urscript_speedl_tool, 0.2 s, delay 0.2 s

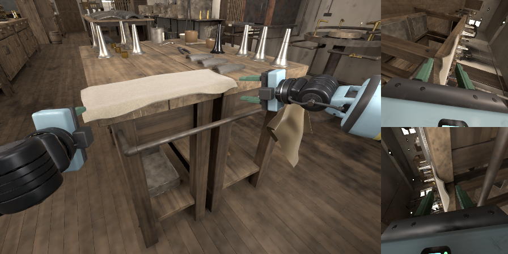R 178 223 567, -64 23 73, 17 97 -16, 54. L -250 224 353, -19 25 95, -4 -97 25, 54. Camera 1076, 0 55 83, 100 0 0

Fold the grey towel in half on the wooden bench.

speedl(in_tool([-0.002, -0.005, 0.025, 0.00, 0.00, 0.00]), a=5) # right
rq_move(129) # right
speedl(in_tool([-0.004, 0.006, 0.021, 0.00, 0.00, 0.00]), a=5) # left
rq_move(130) # left
